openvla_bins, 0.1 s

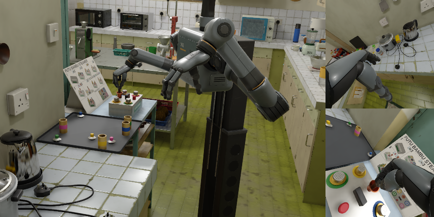R -260 -131 2263, -7 94 33, -95 4 -31, 0, tips 16 44 123, 24 53 125, 6 49 122, -13 41 61. L 61 -52 1165, -5 94 33, 92 -8 38, 96, tips 17 13 122, 29 -106 123, 6 -107 125, -18 -107 121. Base. Camera 791, 5 -94 -33

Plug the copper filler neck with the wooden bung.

128 130 128 128 128 128 0 127 124 131 129 130 129 128 130 130 128 128 128 131 131 126 129 128 129 255 128 128 128 128 128 128 128 128 128 128 128 128 128 128 128
